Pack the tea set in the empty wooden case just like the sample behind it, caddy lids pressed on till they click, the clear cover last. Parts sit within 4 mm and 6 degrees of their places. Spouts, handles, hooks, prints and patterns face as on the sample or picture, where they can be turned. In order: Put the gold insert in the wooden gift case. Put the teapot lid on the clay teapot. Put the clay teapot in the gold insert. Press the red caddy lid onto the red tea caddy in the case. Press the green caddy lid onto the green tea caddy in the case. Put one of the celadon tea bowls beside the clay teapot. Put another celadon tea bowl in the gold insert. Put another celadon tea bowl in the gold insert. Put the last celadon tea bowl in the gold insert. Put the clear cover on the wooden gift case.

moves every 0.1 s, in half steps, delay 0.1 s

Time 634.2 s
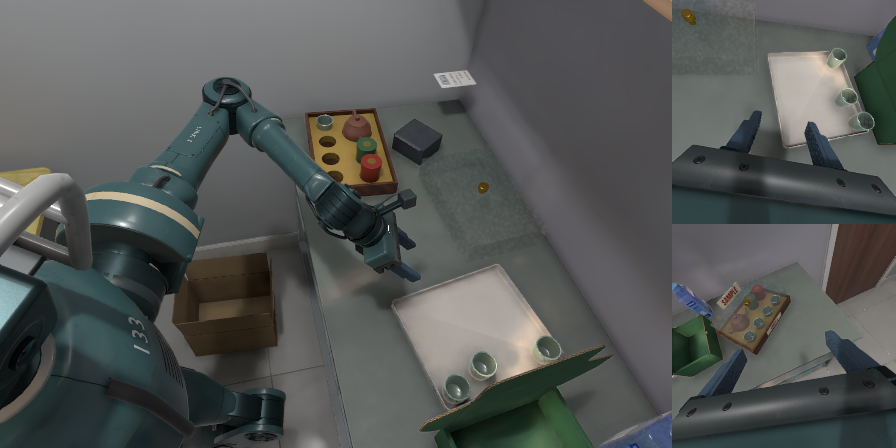C552 R528640189577564497496500400110e426623149 L542675361566575500500501400061e453627416

L535510389500522502500e595526459
L535512387499522502500e591530452
L533514389499522502500e584528447
L533516389500522502500
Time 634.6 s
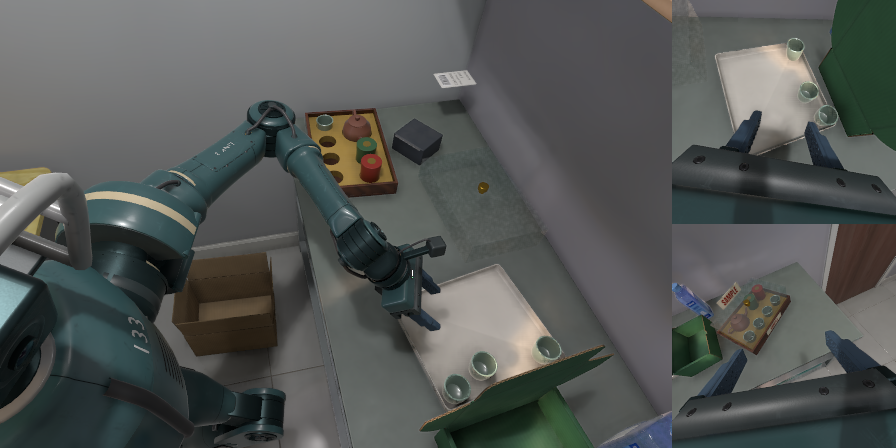C552 R528640189577564497496500400110e426623149 L550677337564576490483500401061e473633408

L531520396500522502500
L528522409500520502500
L519522434500514500500
L510520463500508500500
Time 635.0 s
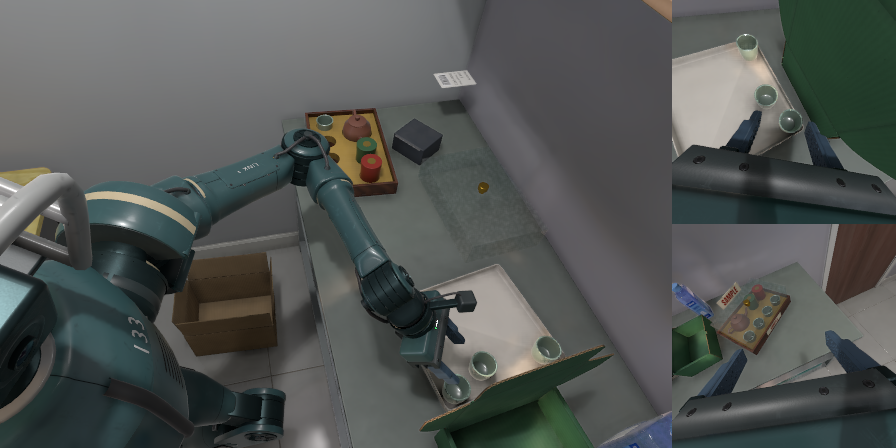C552 R528640189577564497496500400110e426623149 L556682316561577481469501405061e489639395

L505514485
L503506493
hold
L500500500
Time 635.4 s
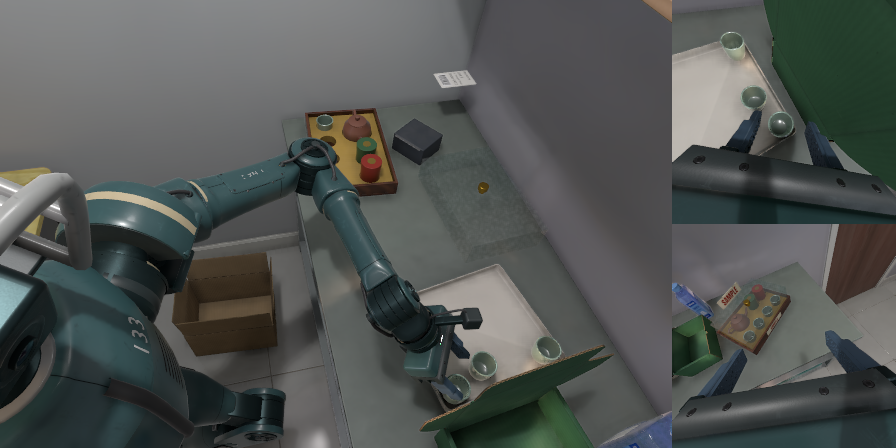C552 R528640189577564497496500400110e426623149 L557684313560577479467501406061e492641391

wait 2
L506510499
L509522496
L513538495
L513548495498500499500e502516491
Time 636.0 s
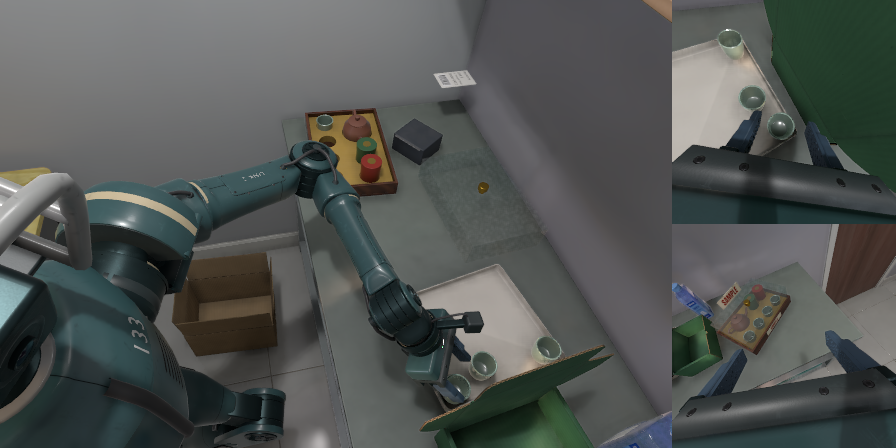C552 R528640189577564497496500400110e426623149 L559687312560577479467501406061e492642390

L509550496
L501542498
L500530500
L500520500
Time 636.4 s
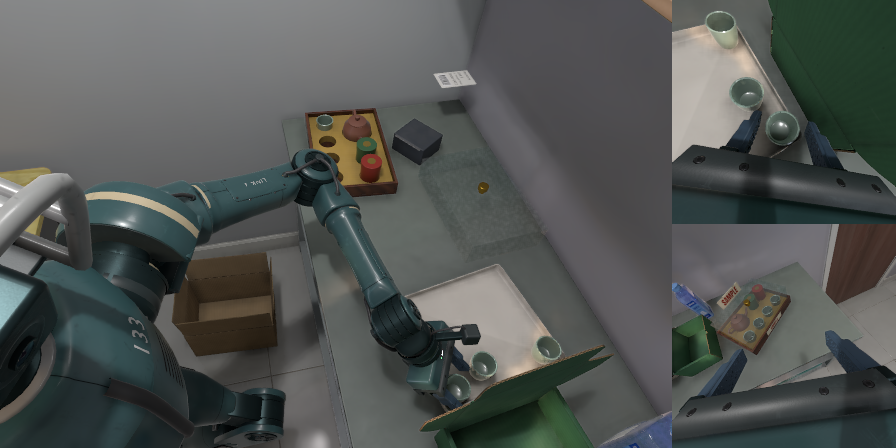C552 R528640189577564497496500400110e426623149 L560697312561577479467500406061e492646389

hold
L500502500
L500500500
L500500500500500500495
hold
